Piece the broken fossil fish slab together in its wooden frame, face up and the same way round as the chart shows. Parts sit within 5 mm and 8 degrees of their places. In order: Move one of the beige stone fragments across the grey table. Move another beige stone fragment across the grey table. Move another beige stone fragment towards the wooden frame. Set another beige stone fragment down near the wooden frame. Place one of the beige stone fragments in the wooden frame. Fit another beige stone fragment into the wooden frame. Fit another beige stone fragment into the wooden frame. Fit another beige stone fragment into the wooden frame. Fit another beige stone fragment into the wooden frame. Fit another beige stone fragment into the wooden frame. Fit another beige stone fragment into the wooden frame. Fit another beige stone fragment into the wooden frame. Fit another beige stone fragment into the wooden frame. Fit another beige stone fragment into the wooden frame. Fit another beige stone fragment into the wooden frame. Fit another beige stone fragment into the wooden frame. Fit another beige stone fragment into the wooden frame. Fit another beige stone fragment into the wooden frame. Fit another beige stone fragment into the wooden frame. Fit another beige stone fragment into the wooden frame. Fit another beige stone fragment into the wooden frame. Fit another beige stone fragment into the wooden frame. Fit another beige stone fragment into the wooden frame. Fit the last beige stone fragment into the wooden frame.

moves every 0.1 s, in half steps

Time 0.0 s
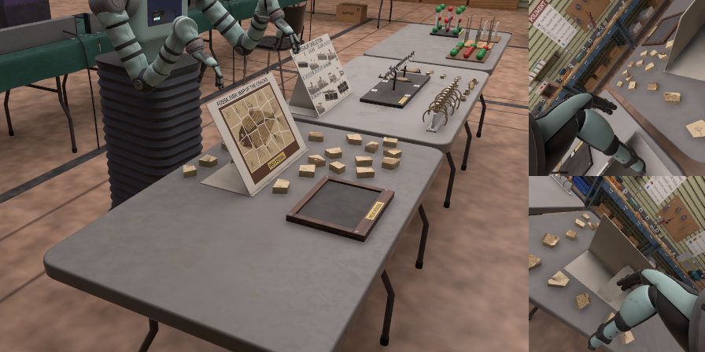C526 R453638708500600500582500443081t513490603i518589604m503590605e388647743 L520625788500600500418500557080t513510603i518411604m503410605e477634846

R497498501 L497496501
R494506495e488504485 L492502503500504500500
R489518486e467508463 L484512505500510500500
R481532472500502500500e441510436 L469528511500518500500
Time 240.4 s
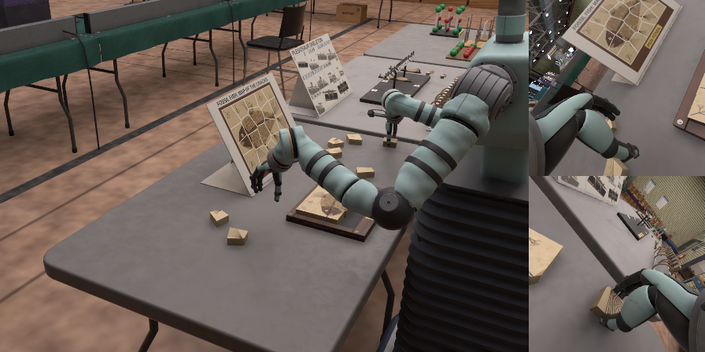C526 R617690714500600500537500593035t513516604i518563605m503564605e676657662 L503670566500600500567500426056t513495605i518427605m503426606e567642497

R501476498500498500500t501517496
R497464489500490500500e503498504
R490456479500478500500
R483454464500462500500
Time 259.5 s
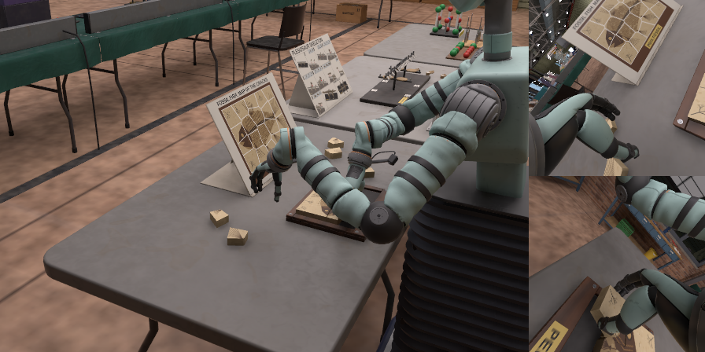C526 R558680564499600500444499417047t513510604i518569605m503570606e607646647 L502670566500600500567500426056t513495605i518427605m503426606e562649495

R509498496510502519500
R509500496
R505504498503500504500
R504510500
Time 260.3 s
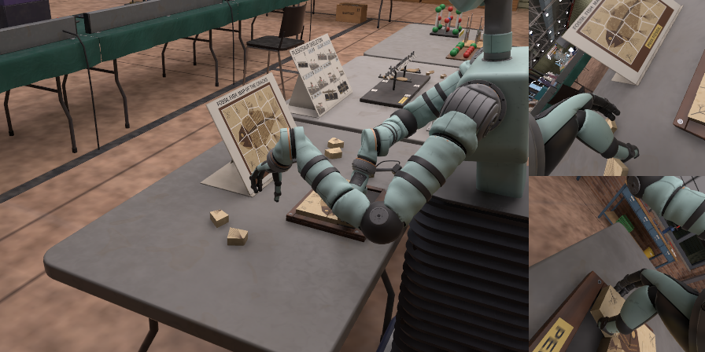C526 R559684564492600504444499417047t513510604i518569605m503570606e609648646 L502670566500600500567500426056t513495605i518427605m503426606e562649495

R500500504
R501504503
R502510501
R500508500
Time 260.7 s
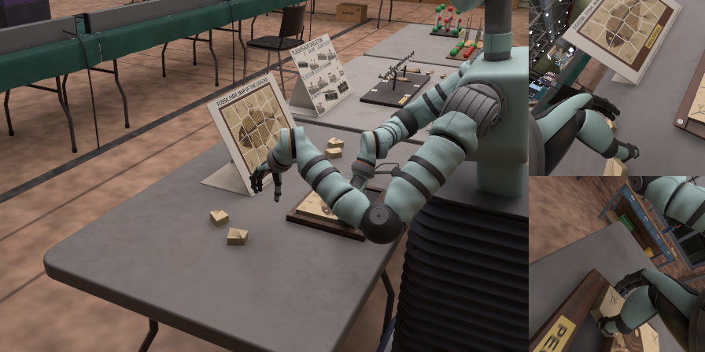C526 R558686564492600504444499417047t513510604i518569605m503570606e609649646 L502670566500600500567500426056t513495605i518427605m503426606e562649495

R500506500t500513499i499493500m500493499
Rt500505500i500498500m500498500
Rt500499500i500501500m500501500
Rt500499500i500501500m500502500
Rt500499500i500502500m500502500
Rt500498500i500502500m500502500
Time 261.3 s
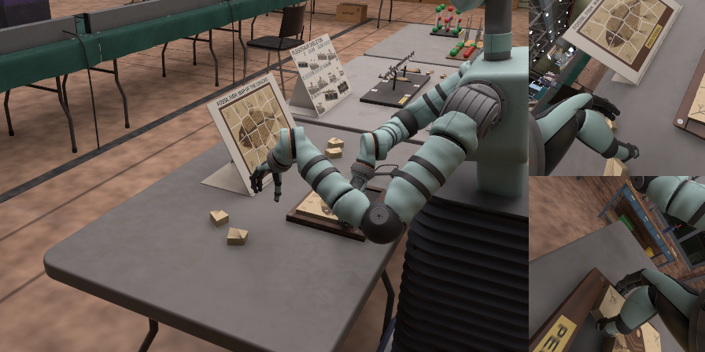C526 R558687564492600504444499417051t513508604i518570606m503572606e610649646 L502670566500600500567500426056t513495605i518427605m503426606e562649495

R503498499t500494500i500506500m500505500
Rt499492500i500506500m500505500
Rt499495500m500503500
hold
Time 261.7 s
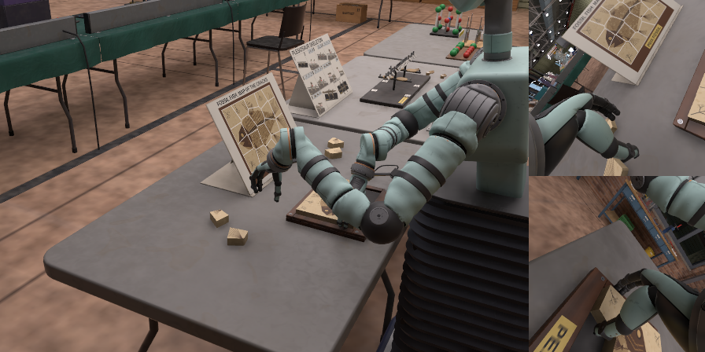C526 R558687564492600504444499417063t513502604i518577606m503577606e610649646 L502670566500600500567500426056t513495605i518427605m503426606e562649495

Ri499501500
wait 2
R502488501
R502478505
R502468522500494500500
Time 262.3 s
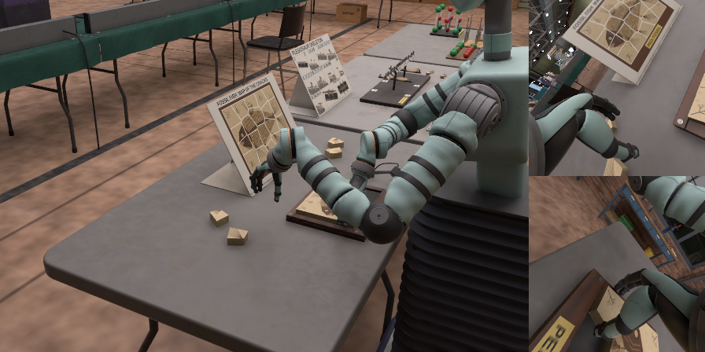C526 R558685564492600504444499417063t512501604i517577606m503577606e609649646 L502670566500600500567500426056t513495605i518427605m503426606e562649495

R503462542501488498500t500503500i500498500m500497500
R504462565500484496500i500499500m500500499
R505468586498482495500t500509500i500496500m500498499
R506478598498480495500t500502500m500498500
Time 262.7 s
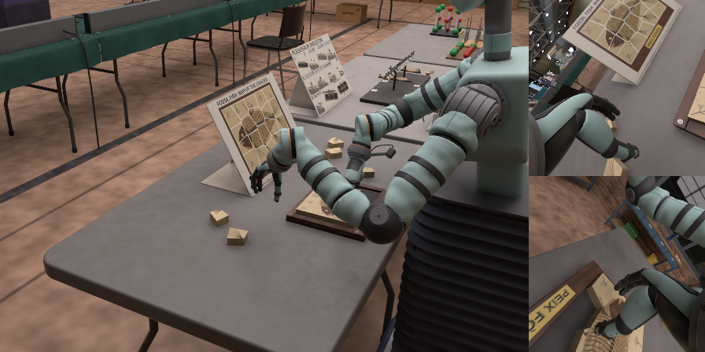C526 R559678578493600503454500411058t513505604i517576606m503576605e609644659 L502670566500600500567500426056t513495605i518427605m503426606e562649495

R504488601499480493500t500506500i500496500m500497500
R504496601497478492500t500498500i500499500m500498500
R506498602497478492500
R506498602498480495500e533484553
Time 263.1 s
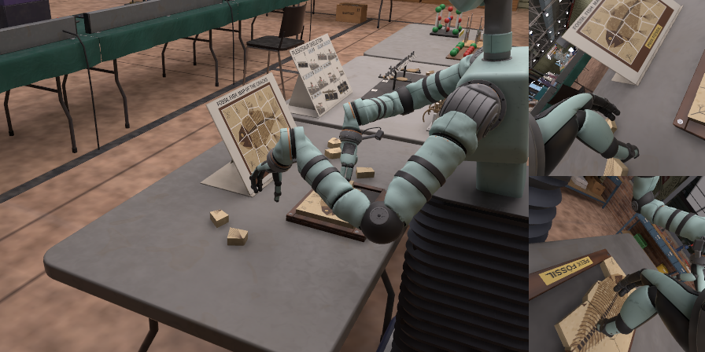C526 R559677597497600501467500406053t513508604i517573606m503573605e615638675 L502670566500600500567500426056t513495605i518427605m503426606e562649495

R506498602498480495500e533486544
R506498602500478496500
R506498602501478498500
R506498602501480498500
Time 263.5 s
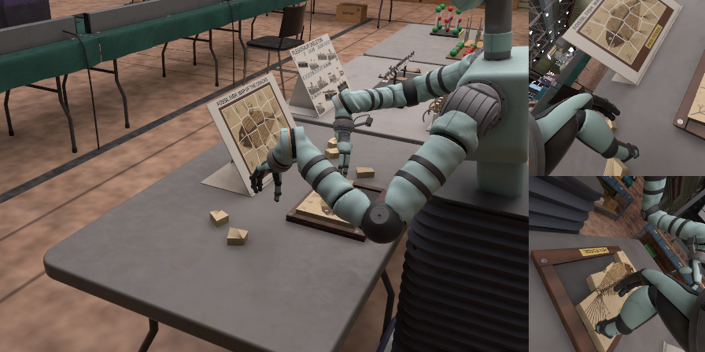C526 R560677622500600500484500401055t512506604i517573606m503573605e622635685 L502670566500600500567500426056t513495605i518427605m503426606e563648495

R506498602501480498500
R504498601500480500500
R507500600500480500500
R507498600501478498500
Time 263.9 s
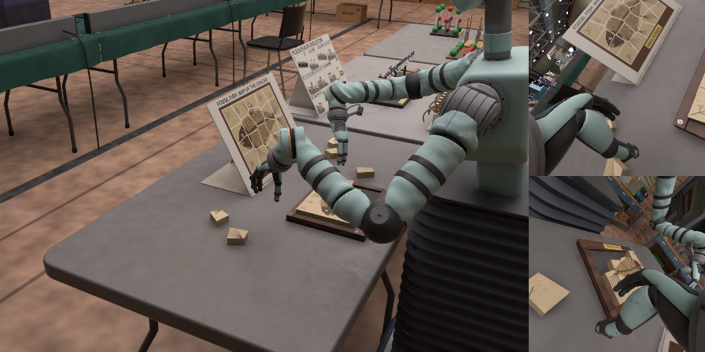C526 R561677644500600499500499400055t512506604i517573606m503573605e627631691 L502670566500600500567500426056t513495605i518427605m503426606e563648495

R507498600503478499500
R505498599502480501500
R505500599502480501500
R507506600501480498500
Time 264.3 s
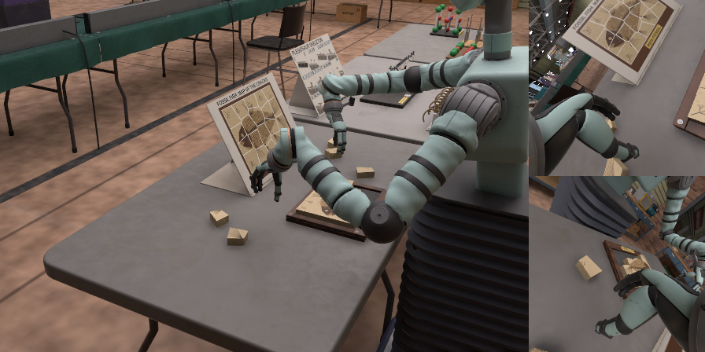C526 R562677666500600499516499401055t512506604i517573606m503573605e627626693 L502670566500600500567500426056t513495605i518427605m503426606e563648495

R506514598503480499500
R505520581503480499500
R504520563503480499500
R505516539503484499500
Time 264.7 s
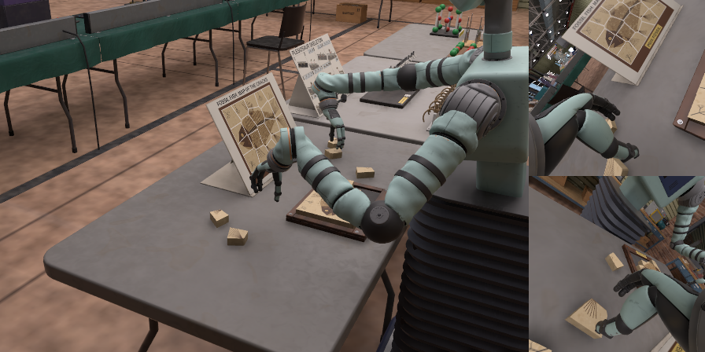C526 R562681685500600499531499405055t512506604i517573606m503573605e621624690 L502670566500600500567500426056t513495605i518427605m503426606e563648495

R502510517503488499500
R503504504
hold
R503496499502500501500
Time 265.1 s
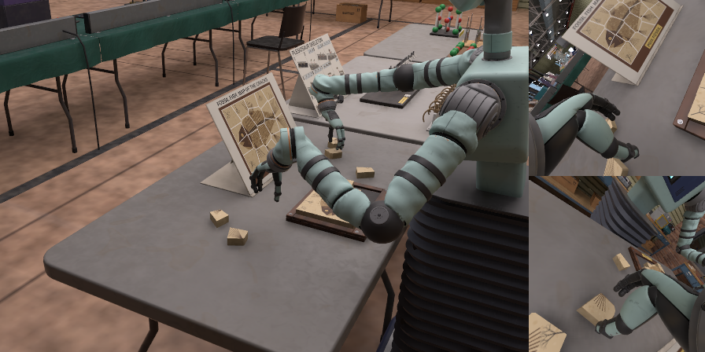C526 R562683687501600499536499407055t512506604i517573606m503573605e619624689 L502670566500600500567500426056t513495605i518427605m503426606e563648495

hold
R503500499
R503512499
R503522499
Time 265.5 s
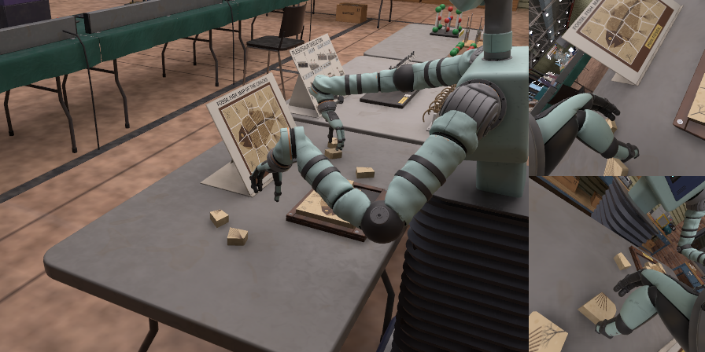C526 R562684687501600500536500407055t512506604i517573606m503573605e619625688 L502670566500600500567500426056t513495605i518427605m503426606e563648495

R503526499
R503524499t500503500i500498500m500497500
R504514497501500503500t500508500i500493500m500492500
R503504499t500512500i500489500m500488500
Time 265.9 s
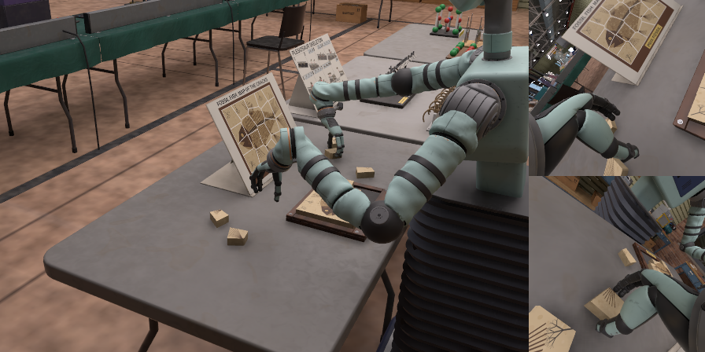C526 R562690687500600500536500407050t512508604i517571606m503570605e617627686 L502670566500600500567500426056t513495605i518427605m503426606e563648495

Rt500511500i500489500m500489500
Rt500503500i500499500m500499500
Rt501508499i500498499m500500499
Rt501515497i500494498m500498499
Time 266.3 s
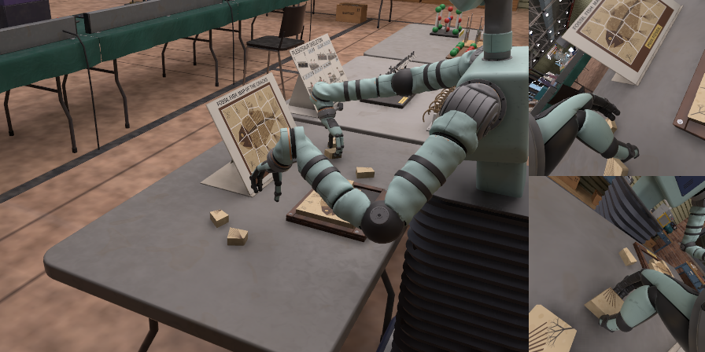C526 R562690687500600500536500407038t513514605i517565606m503565605e617627686 L502670566500600500567500426056t513495605i518427605m503426606e563648495

Rt501515497i500491498m500496499
Rt501517496i500487498m500492498
hold
hold
R505496498
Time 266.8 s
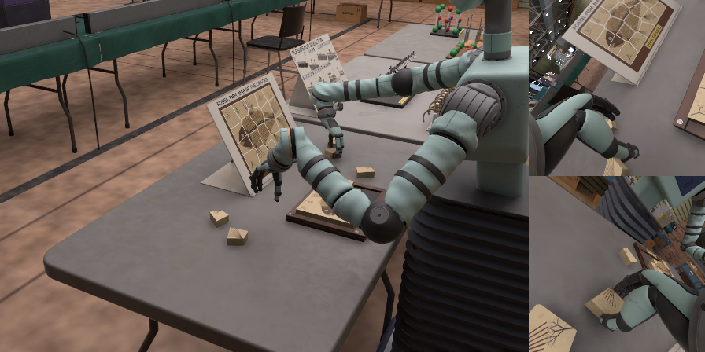C526 R562690687500600500536500407036t513516604i518564605m503564605e617627686 L502670566500600500567500426056t513495605i518427605m503426606e563648495

hold
hold
hold
hold
Re492482503
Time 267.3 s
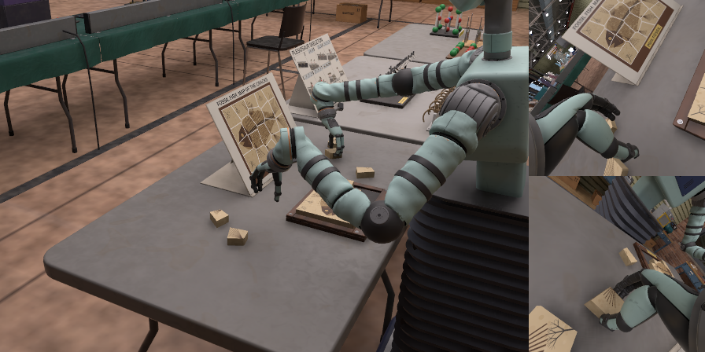C526 R562690687500600500536500407036t513516604i518564605m503564605e618627686 L502670566500600500567500426056t513495605i518427605m503426606e563648495

Re489470508
Re488472505
Re486474502
Re485474499
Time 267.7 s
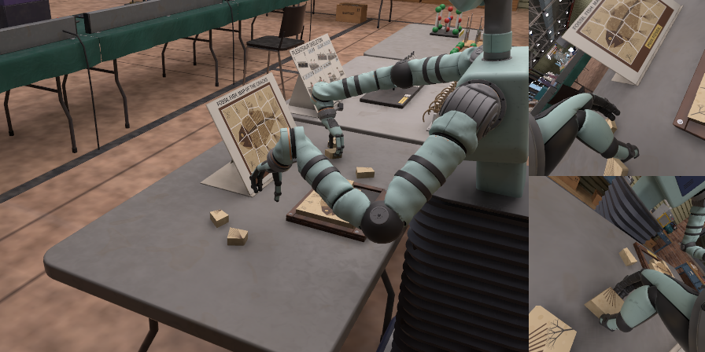C526 R562690687500600500536500407036t513515604i518563605m503564605e616621688 L502670566500600500567500426056t513495605i518427605m503426606e562648495

R503490499
R504480497
R505470491500506500500
R505460482500516500500
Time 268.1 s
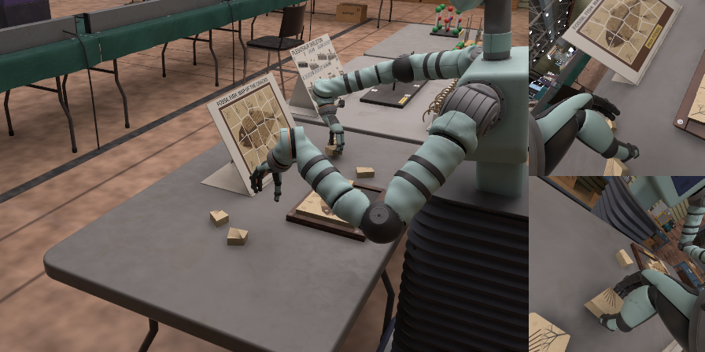C526 R563686686500600501532501405036t513515604i518564605m503564605e617617691 L502670566500600500567500426056t513495605i518427605m503426606e562648495

R504454462498528499500e539494529
R504452437498542499500e552500534
R505460421500550500500
R505474412498554499500
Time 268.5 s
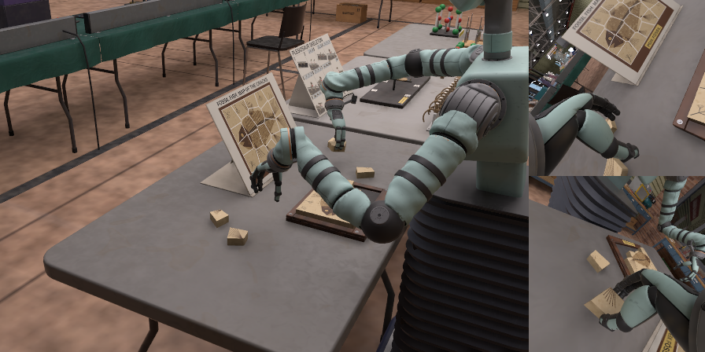C526 R563678672500600501500501400036t513515604i518564605m503564605e628614699 L503670566500600500567500426056t513495605i518427605m503426606e563648495

R504484410497556501500
R505492408497554501500
R505496408498554499500
R502496409500556500500
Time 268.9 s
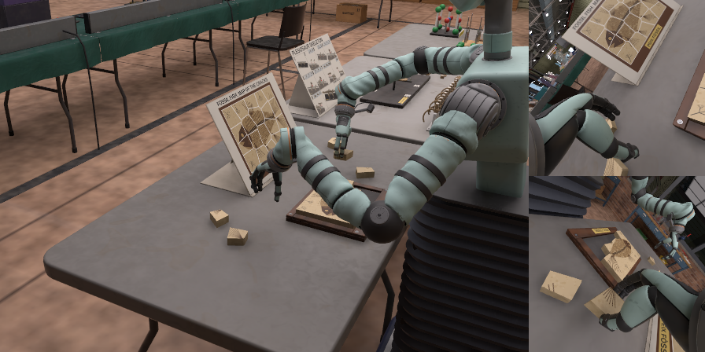C526 R564677652501600501460502409036t513515604i518563605m503564605e634612702 L502670566500600500567500426056t513495605i518427605m503426606e562648495

R502496409499556502500
R504496405499554502500
R506496406499552502500
R506496406499554502500
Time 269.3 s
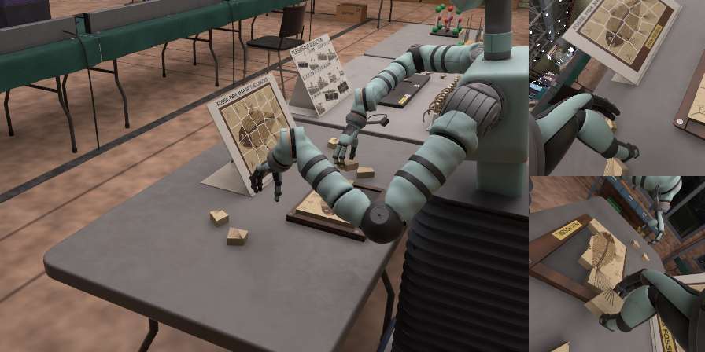C526 R564677632502600501426502432036t513515604i518563605m503564605e629610700 L502670566500600500567500426056t513495605i518427605m503426606e562648495

R504496405499556502500
R501496406499556502500
R500496408499556502500
R502496409501556503500
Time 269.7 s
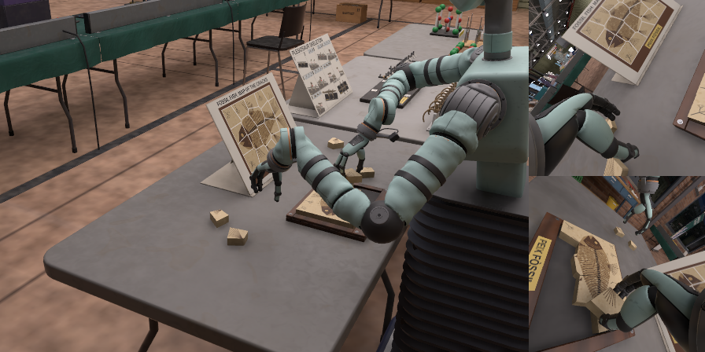C526 R565677614502600500407502464036t513515604i518563605m503564605e619623689 L502670566500600500567500426056t513495605i518427605m503426606e562648495

R503496407501554503500
R503494407501554503500
R503496407501556503500
R503500407502556501500e455538371
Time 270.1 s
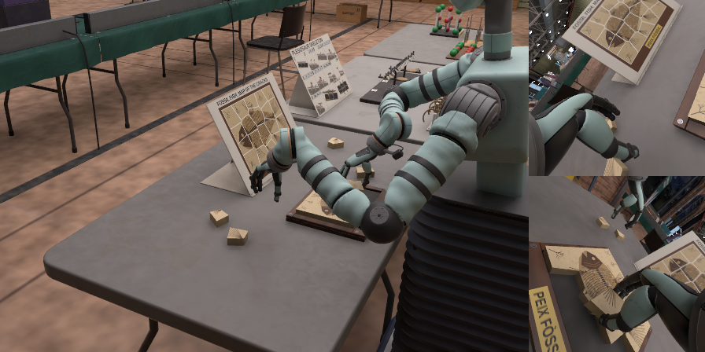C526 R565677591501600499401501510036t513515604i518563605m503564605e607636666 L502670566500600500567500426056t513495605i518427605m503426606e562648495

R503504411502554501500e466530370
R504506423503554504500e480526377
R505506442501546503500e485508402
R505504464502534501500e482486439
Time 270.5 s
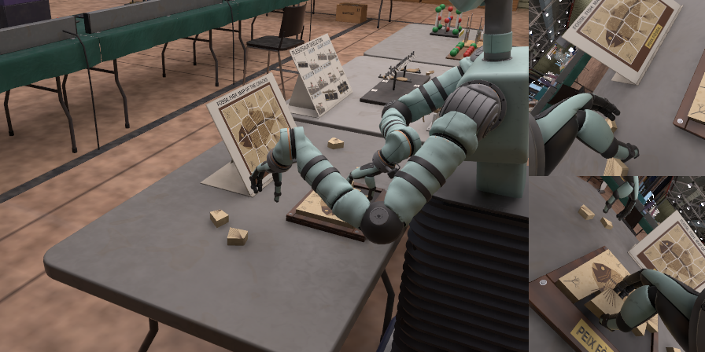C526 R565679577501600500409501542036t513515604i518563605m503564605e601640641 L502670566500600500567500426056t513495605i518427605m503426606e562649495

R503500486502520501500e484480469
R503498495
R503496499
hold
hold
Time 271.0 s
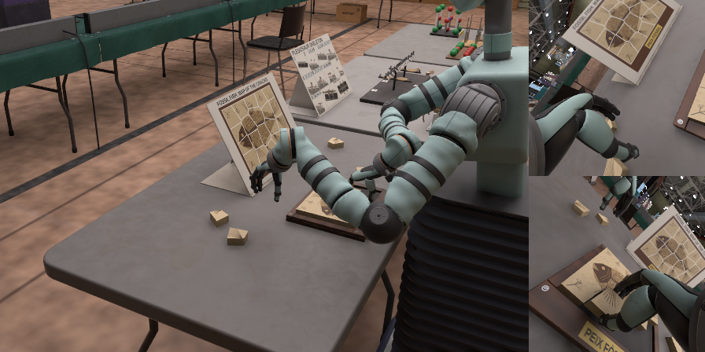C526 R565680575500600500414500550036t513515604i518563605m503564605e599638637 L502670566500600500567500426056t513495605i518427605m503426606e562648495

Rt500518496i499489498m501493499
hold
R501496503
hold
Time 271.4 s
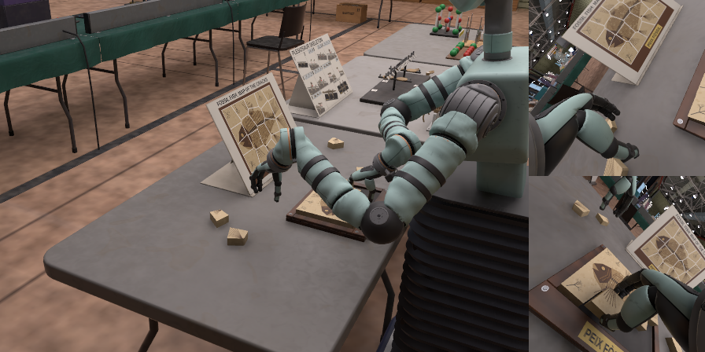C526 R565680575500600500413500550036t512516604i517564605m504564605e599638637 L502670566500600500567500426056t513495605i518427605m503426606e562648495

hold
hold
R504500502508500493500e488480489
R501506503516500486500e477464479
R499510502512500490500e484472483
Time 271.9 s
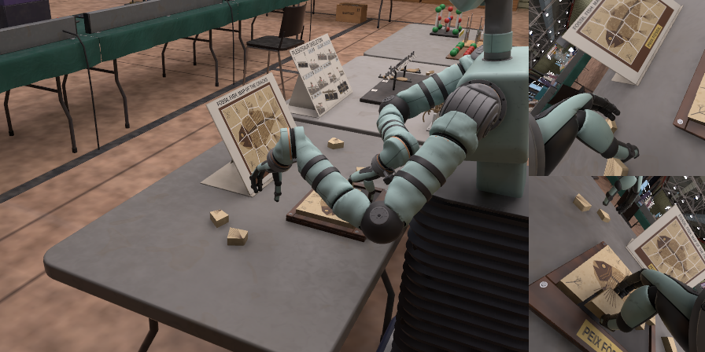C526 R565681576506600507414501550036t512516604i517564605m504564605e597634635 L502670566500600500567500426056t513495605i518427605m503426606e562648495

R501512503e492486494
R501506503e494490499
R498502504500500500500e494490499
R495500504e494486499
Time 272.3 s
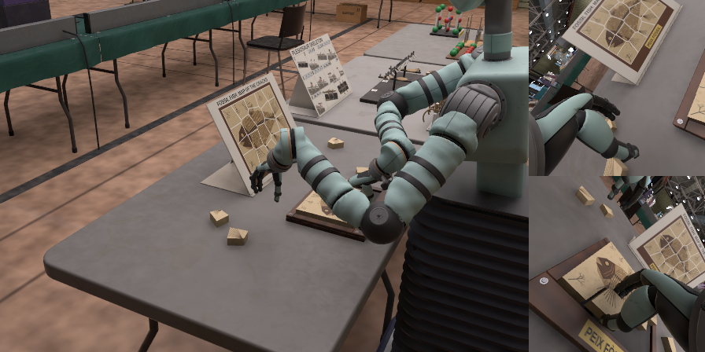C526 R565683576507599509414502550036t512516604i517563605m504564605e595631634 L502670566500600500567500426056t513495605i518427605m503426606e562649495

R495500504501500503500e494486499
R502502501507500513500e495492488
R507504499514500525500
R509506496517498529500e518534473
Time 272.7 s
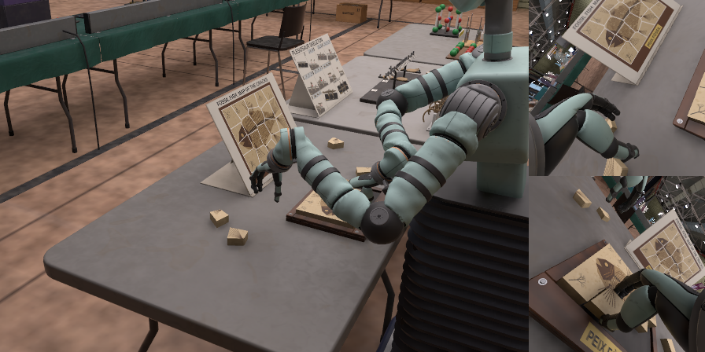C526 R564684576498599514414491550036t513515604i517563605m504563605e594629631 L502670566500600500567500426056t513495605i518427605m503426606e562649495

R509506496516498526500e562600480
R513504498512500520500e566600485
R512502499508502515500t502514498i500493499m500496499e541554485
R508500497t501505500i500497500m500498500e521524490
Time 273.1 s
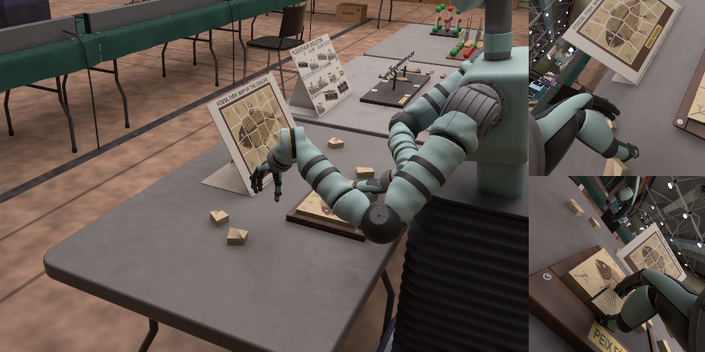C526 R565686576482596523417473548036t512515604i517563605m504563605e605646628 L503670566500600500567500426056t513495605i518427605m503426606e562649495

Rt500499500i500501500m500501500e509510496
Rt500498500i500501500
Rt500498500i500501500m500501500
Rt500497500i500502500m500502500
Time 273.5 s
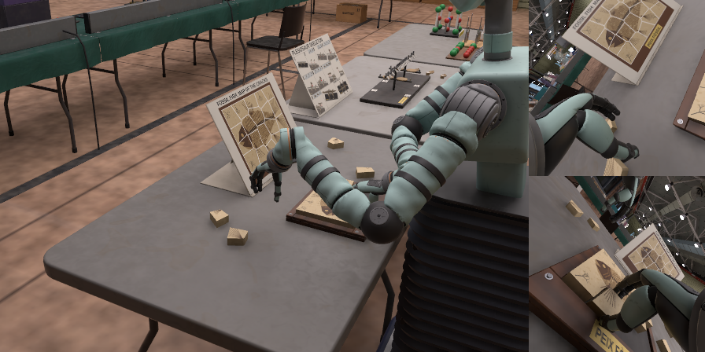C526 R565686575482596523417473548039t512514604i518565605m504565606e607647627 L502670566500600500567500426056t513495605i518427605m503426606e562648495

Rt500493500i500505500m500505500
Rt500492500i500506500m500506499
Rt501491500i500504500m500504500
Rt501492500i500501500m500501500
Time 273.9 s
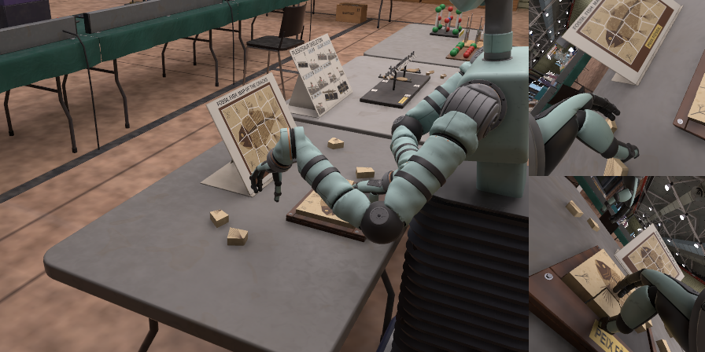C526 R566686575482596523417473548048t512511604i518571606m504571605e607647627 L502670566500600500567500426056t513495605i518427605m503426606e562648495

R502498501t501492500
R498498504
R495498506e501500503
R495498506t502495500e504504502
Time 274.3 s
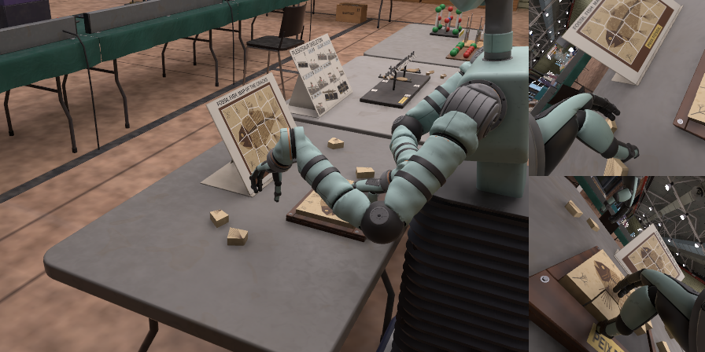C526 R564685576482596523417473548053t512505604i518571606m504571606e607647628 L502670566500600500567500426056t513495605i518427605m503426606e562648495

R497498505e501502503
Rt502499500e499500502
Rt502501500
Rt502502501
R505500498t502504501e509510496
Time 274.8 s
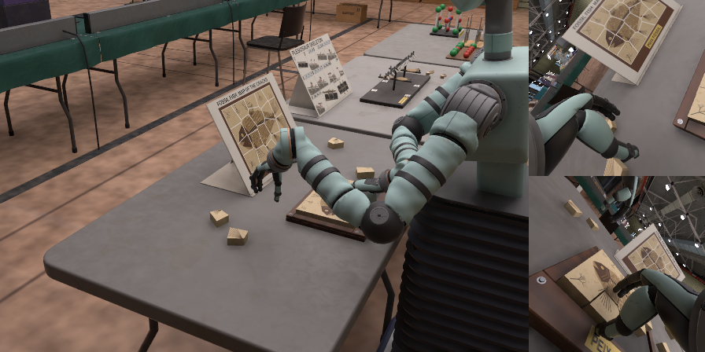C526 R564685576482596523417473548055t512503604i518571606m504571606e607648628 L502670566500600500567500426056t513495605i518427605m503426606e562648495

Re509510496
Rt502504500
Rt502504500
hold
R504498502t502503500
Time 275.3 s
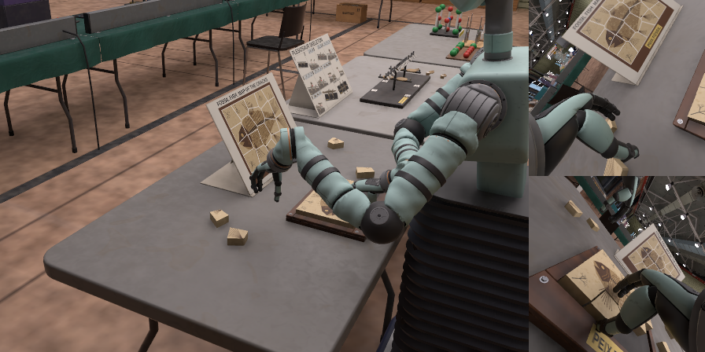C526 R564685576482596523417473548051t513507605i518571606m504571606e609650627 L502670566500600500567500426056t513495605i518427605m503426606e562648495

R504488502 L496498503500490500500t500496500i500503500m500502499
R500476504 L487500504500480500500t500499500i500501500m500501500
R490464520498500499500t499500500 L474504507500466500500t500496500i500503500m500502500
R480456539495500497500 L464504508500454500500t500501500i500499500m501500500
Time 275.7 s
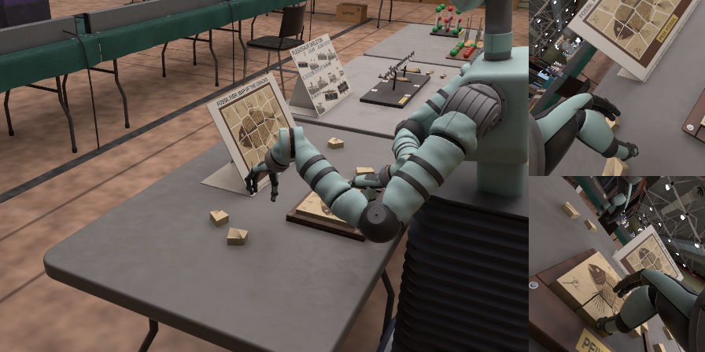C526 R563681578482596522417473548049t514509605i518571606m504571606e610651629 L499671567500600500578500437052t513493605i518428605m503428605e561649498

R468454562492500494500e475474561 L457504509499448502500
R460456581488502492500t499499500e460450585 L454504510499446502500m500499500
R459466592487502491500e465442597 L453504512499446502500
R463476593486502488500e483448597 L454504510499448502500
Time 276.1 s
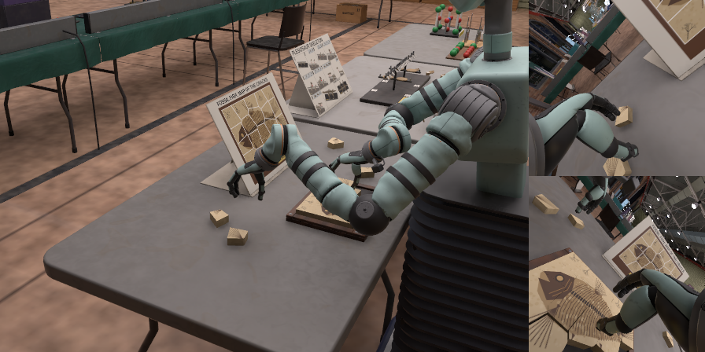C526 R555673594488598514416483551050t513508605i518571606m504571606e604642647 L488673569501600500596500472054t513494605i518428605m504427605e558651509

R468484592486502488500 L453506507499448502500
R474492593487500491500 L452508509499446502500
R481496594487500491500 L454512510499446502500
R485494594488500492500 L454518510499446502500
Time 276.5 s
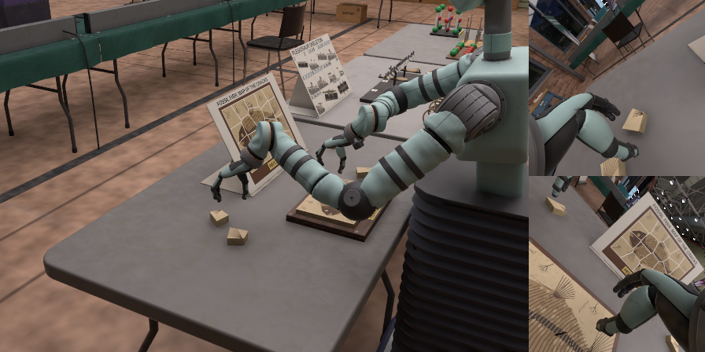C526 R549671614497600503415495552050t513508605i518571606m504571606e606635666 L477676570501600500599499512054t513494605i518428605m503427605e553650523

R491494592494502495500 L461526509499446502500
R498496591497502496500 L471528508499450502500
R505498590e542480562 L485522503499462502500
R509496590 L496512500499474502500
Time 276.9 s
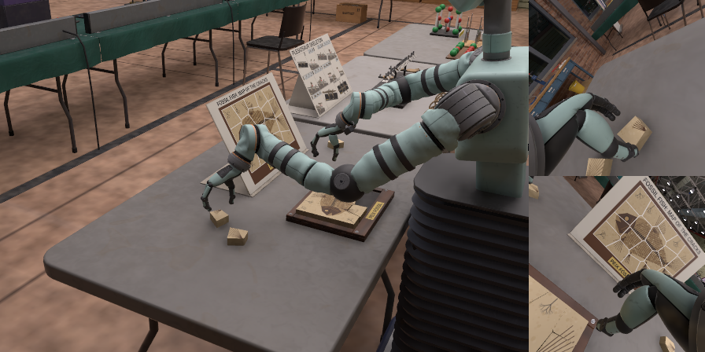C526 R547671635500600500415500553050t513508605i518571606m504571606e614631681 L470682572501600500589499546054t513494605i518427605m503427605e550646536

R514494591 L500502500499486502500
R520496592
R525498590500502500500 L503496499
R530496590
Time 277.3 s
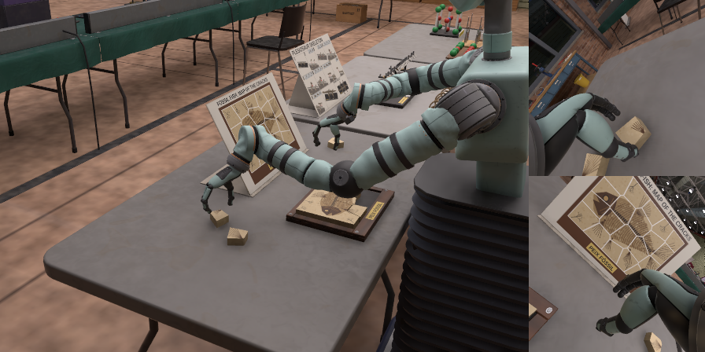C526 R551671655500600500415500553050t513508605i518571606m504571606e627627693 L470683572500600500585500552054t513494605i518427605m503427605e550645539

R536496591
R542496589
R544496584e568466538
R544496577e565468531
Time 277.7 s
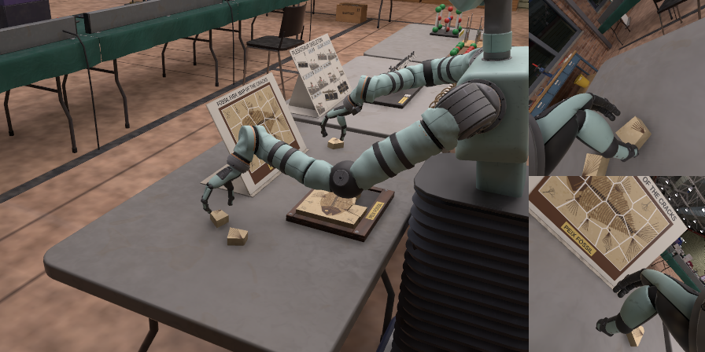C526 R559670675500600500416500554050t513508605i518571606m504571606e643621702 L470683572500600500586500552054t513494605i518427605m503427605e550645538

R536496557
R525496535500502500500
R512496515
L501498498
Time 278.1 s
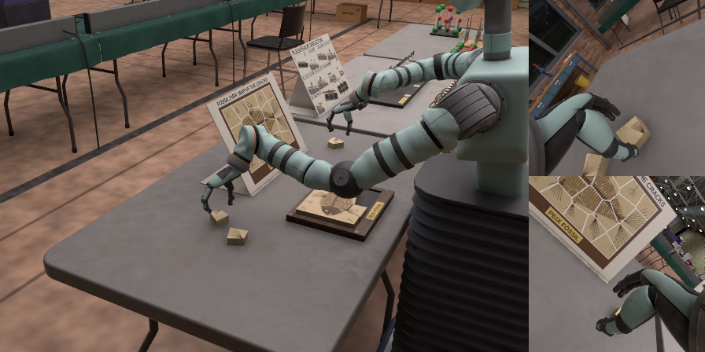C526 R565670684500600500416500554050t513508605i518571606m504571606e651618706 L470683572500600500586500552054t513494605i518427605m503427605e550645538

R501498498
hold
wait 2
R500496496
hold
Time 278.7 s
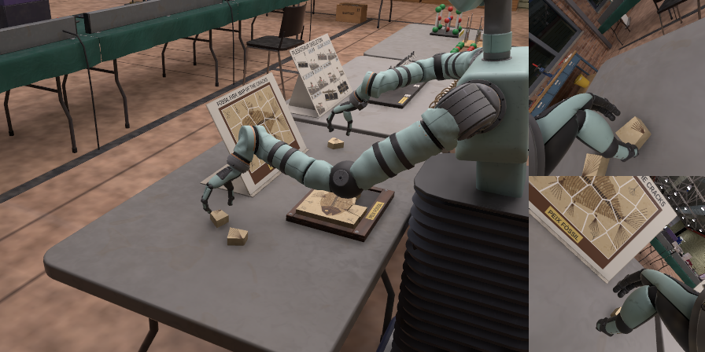C526 R565670684500600500416500554050t513508605i518571606m504571606e651618705 L470683572500600500586500552054t513494605i518427605m503427605e550645539

hold
R501498498
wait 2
L503510499
L501524498
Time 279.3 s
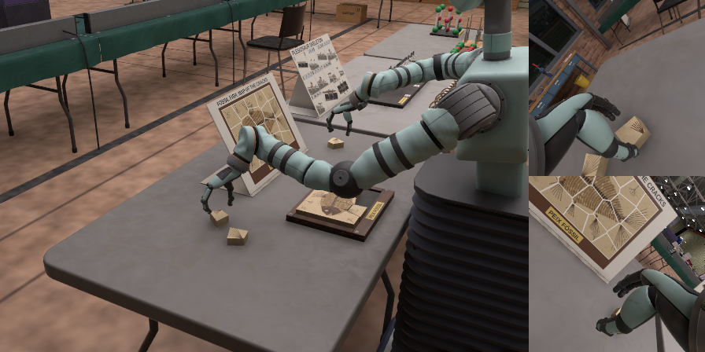C526 R564670684500600500416500554050t513508605i518571606m504571606e651618705 L470684572500600500586500552054t513494605i518427605m503427605e550645539

L501526498
L504522497501500503500t500498500i500503500m500503500
L504514497t500492500i500508500m500508500
Lt500489500i500512500m500512500
